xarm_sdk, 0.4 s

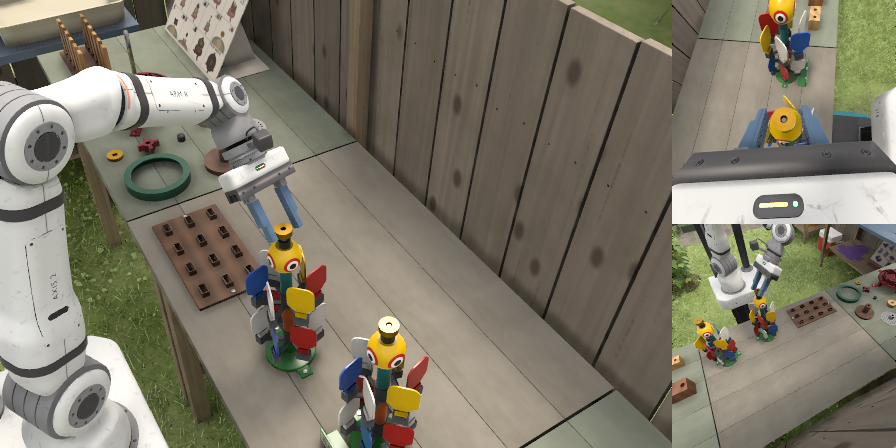R 460 50 1186, 11 -63 -76, -99 -17 0, 42. Base. Camera 98 -665 1939, 40 61 -68, 84 -54 1
arm.set_servo_cartesian([459.8, 50.1, 1186.1, -179.9, -40.1, -80.3])
arm.set_gripper_position(323)
base.move(0.0, 0.0, 0.0)

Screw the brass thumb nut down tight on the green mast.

arm.set_servo_cartesian([460.5, 50.4, 1185.4, -180.0, -35.0, -80.2])
